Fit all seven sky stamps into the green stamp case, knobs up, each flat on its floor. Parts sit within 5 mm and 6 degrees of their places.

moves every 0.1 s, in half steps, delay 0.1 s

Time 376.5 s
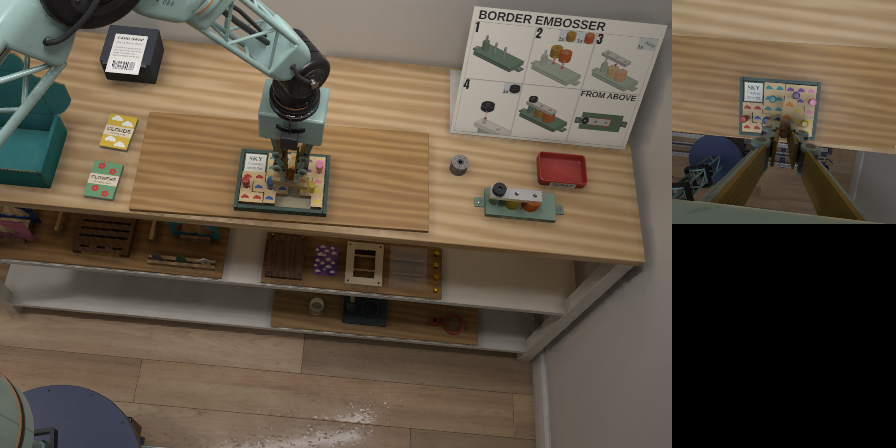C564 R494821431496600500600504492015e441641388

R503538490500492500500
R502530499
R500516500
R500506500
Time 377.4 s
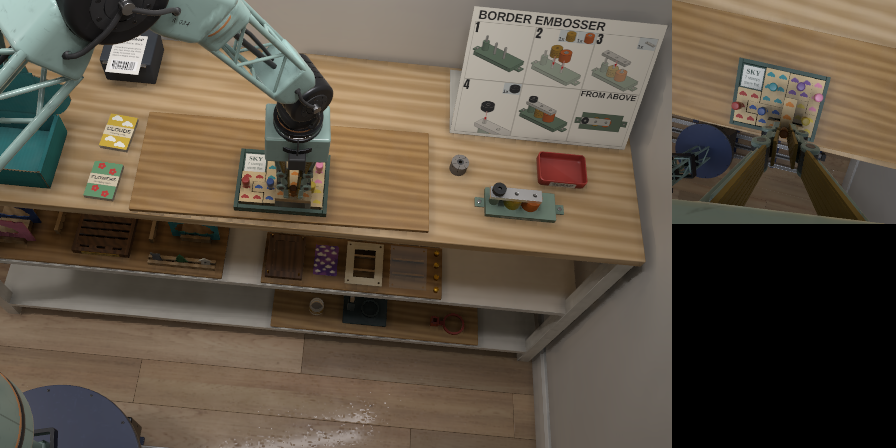C564 R496829427496600501600504502015e445646388

R499508498499500498500
R500510500
R500510500
R500512500
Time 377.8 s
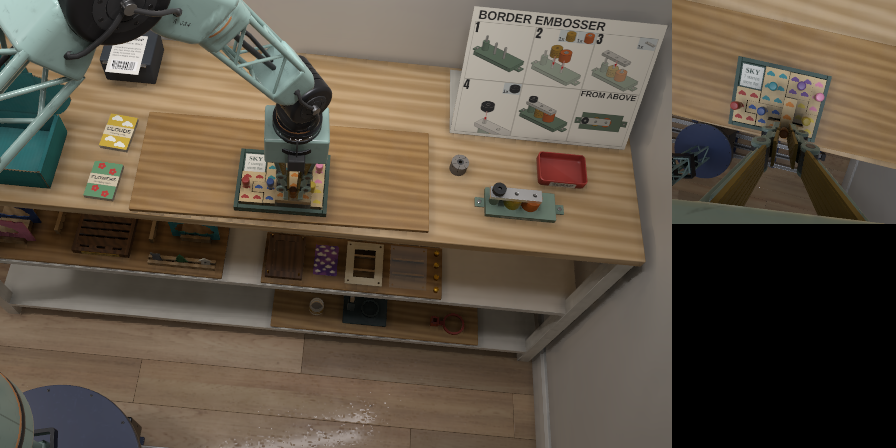C564 R496830427497600500600503502015e446647388

R500512500
R500512500
R500510500
R501514502
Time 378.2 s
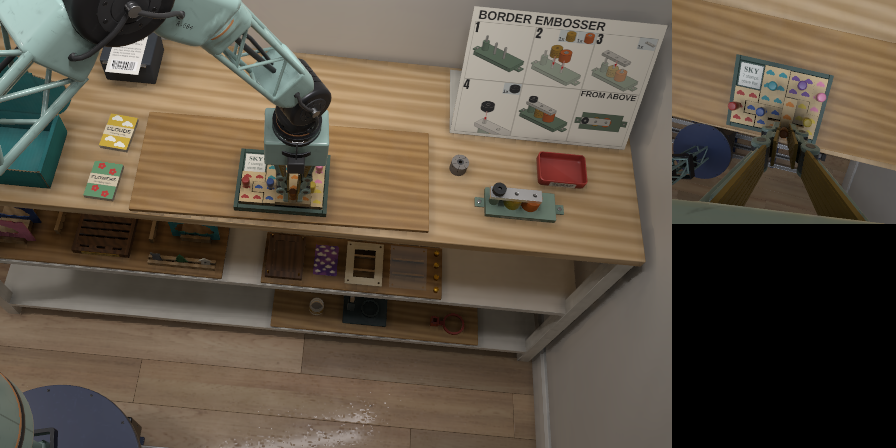C564 R495832427497600500600503502015e446648389

R501516502
R500500500500500500500
R500488500
hold
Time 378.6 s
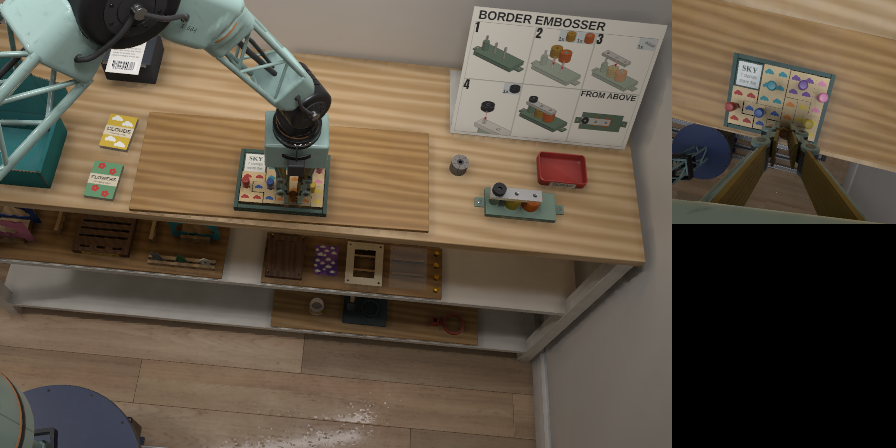C564 R496834427497600500600503502015e447650389

hold
R500502497
hold
R500498500500500503500
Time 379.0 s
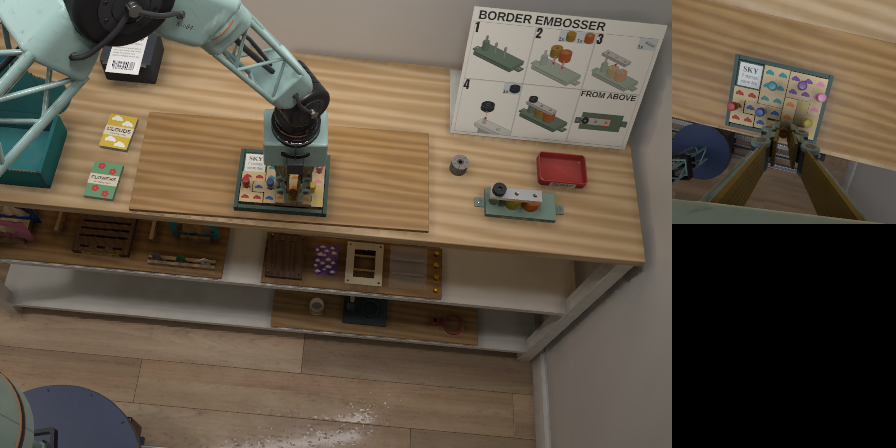C564 R495833427498600500600502502015e446648389

R501494502
R500488500
R500482500
R500480500
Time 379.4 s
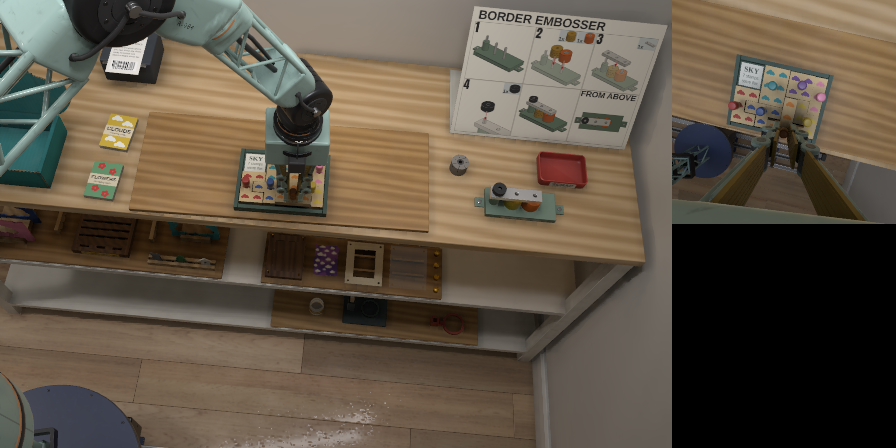C564 R496831427496600500600504502015e446648389

R500486500500500503500
R500494500
hold
hold
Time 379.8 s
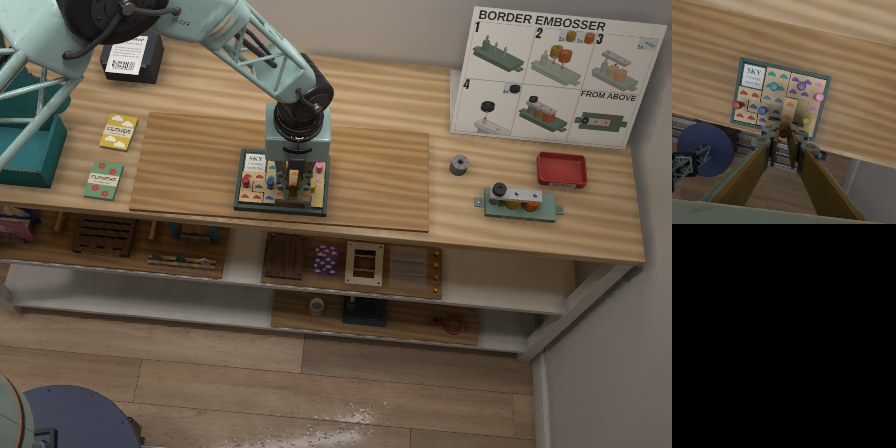C564 R495828427495600500600505502015e445646388

hold
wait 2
R502502499
R503506500498498501500
R501510502
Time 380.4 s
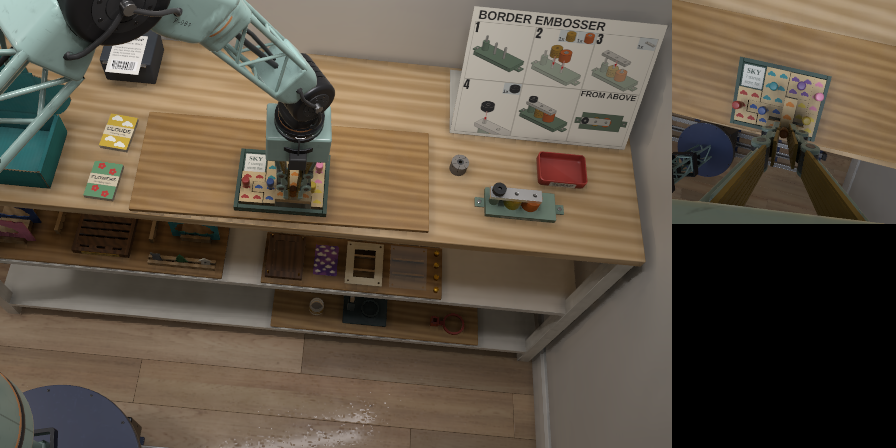C564 R496829427495600500600505502015e446646388

R501512502
R499512498
R499512498502500499500
R500510500
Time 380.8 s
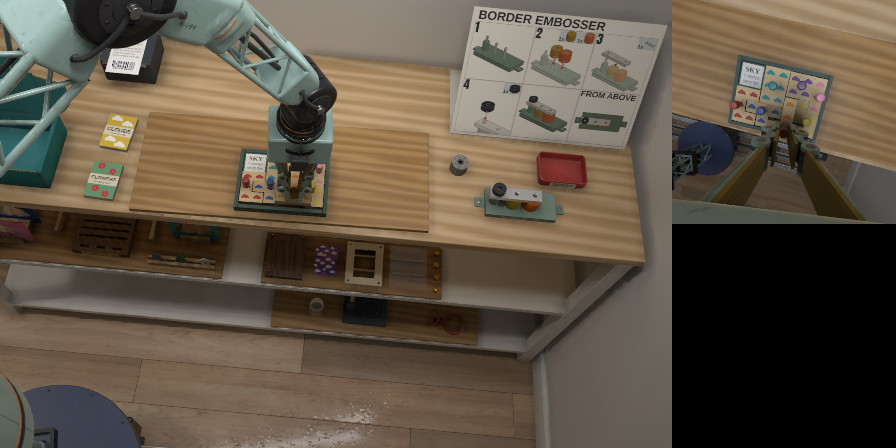C564 R496831427495600499600505503015e447649389

R501510502
R501510502
R500512500
R500510500
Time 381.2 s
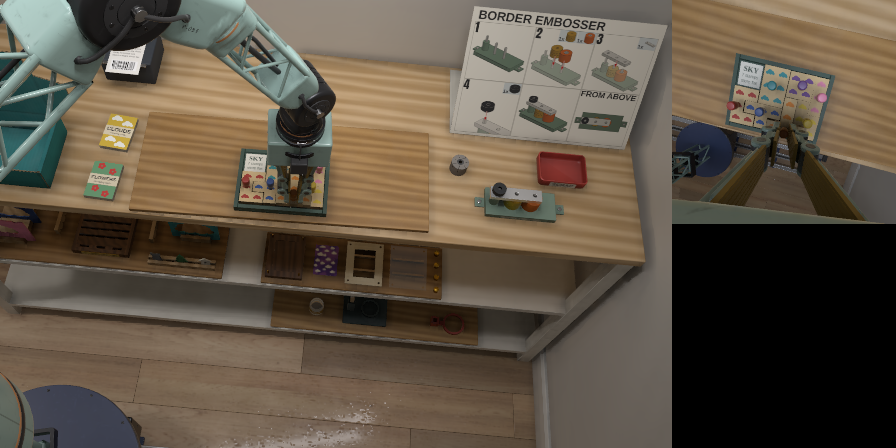C564 R496834427495600499600505503015e447650389

hold
R500504500
hold
hold
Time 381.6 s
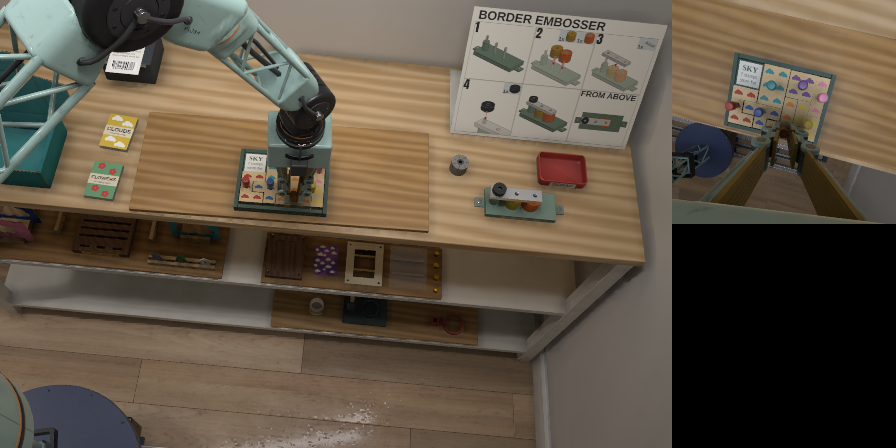C564 R496835427495600499600505503015e448651389

hold
R500500500500500500512
hold
hold
hold
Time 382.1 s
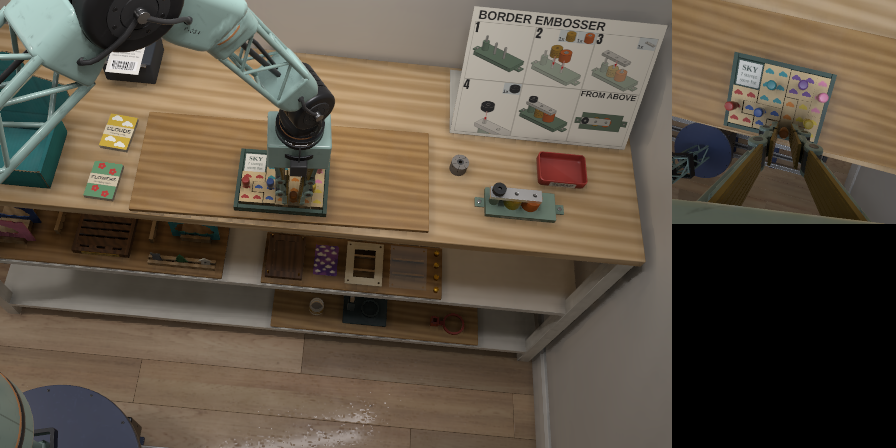C564 R496835427495600500600505503027e448651390

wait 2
R500490500
R503476500
R503450500
R504430499
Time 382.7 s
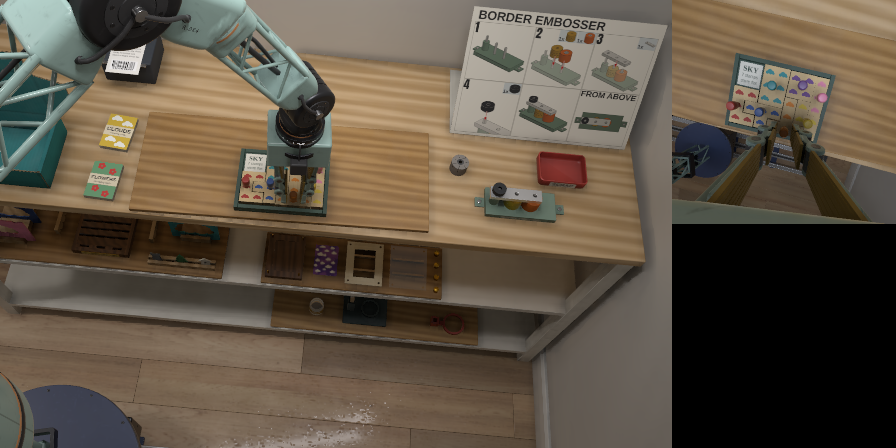C564 R496833427495600500600505503028e447650389

R504418499
R506420501
R503442500
R500466500
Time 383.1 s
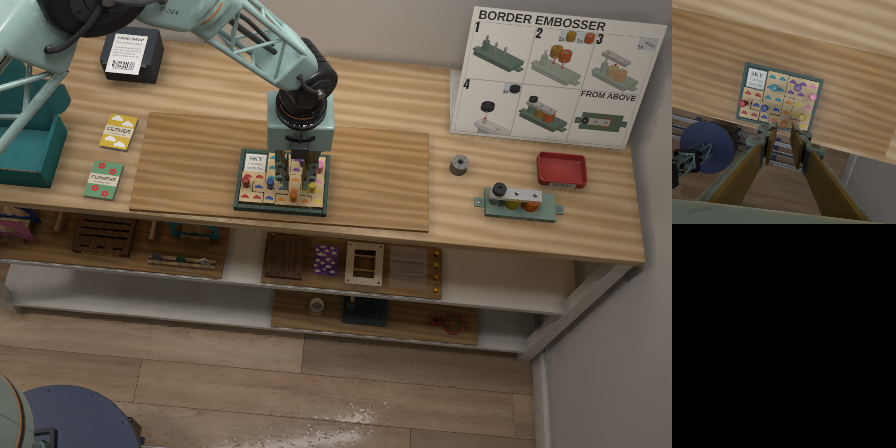C564 R497819427496600500600504503028e442639384

R501488502
hold
R500500500
hold
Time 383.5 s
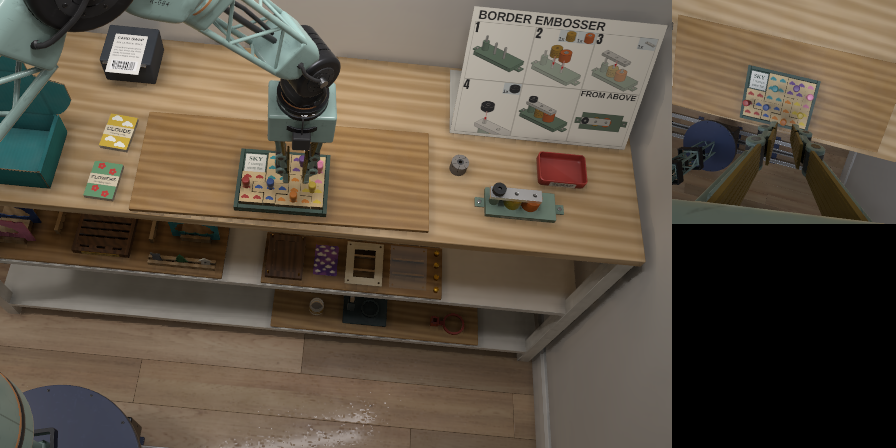C564 R497812427495600500600505503028e440637383

hold
hold
hold
hold
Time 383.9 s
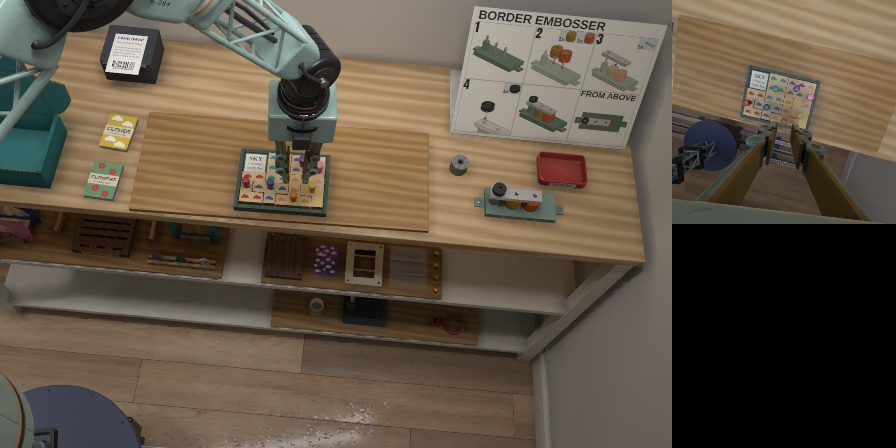C564 R497812427495600500600505503028e440637383

hold
hold
hold
hold
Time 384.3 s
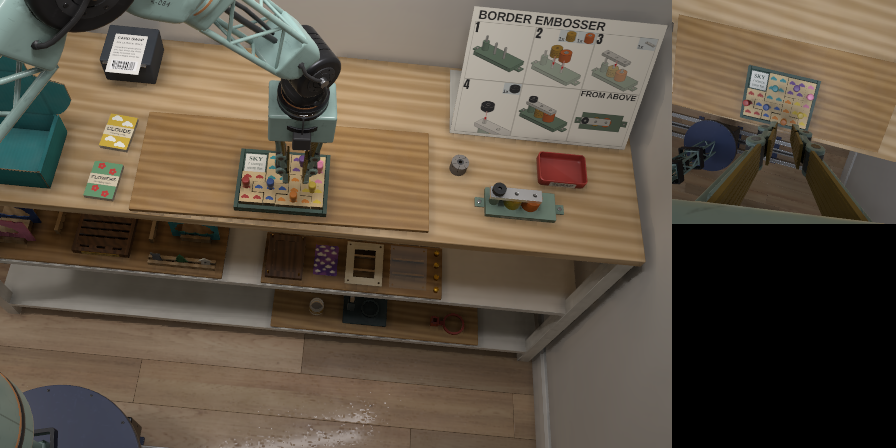C564 R497812427495600500600505503028e440637383

done
